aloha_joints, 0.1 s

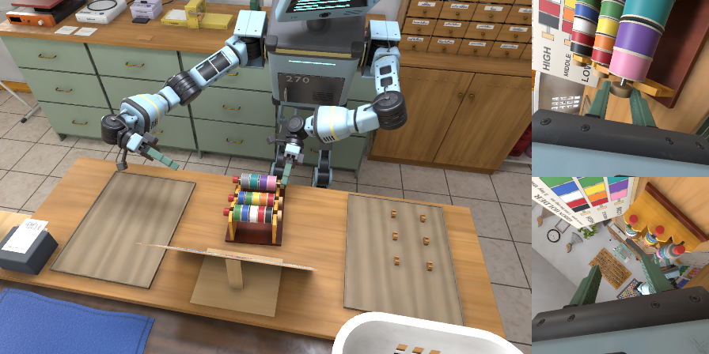R joints 101 37 -29 28 -67 96 39, 677 -375 228, 28 92 -29, -57 -9 -82, 62. L joints 116 7 -113 104 -162 81 29, 566 -45 81, 88 -12 -46, -47 -8 -88, 30. Torso joints 390. Base. Camera 1359 23 955, -68 -11 -73, -16 99 0
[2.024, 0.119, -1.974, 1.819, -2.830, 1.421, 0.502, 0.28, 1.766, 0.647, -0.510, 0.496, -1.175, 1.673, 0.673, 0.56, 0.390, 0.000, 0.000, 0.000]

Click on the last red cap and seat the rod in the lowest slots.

[2.014, 0.119, -1.980, 1.814, -2.844, 1.418, 0.510, 0.20, 1.766, 0.647, -0.510, 0.496, -1.175, 1.673, 0.673, 0.56, 0.390, 0.000, 0.000, 0.000]
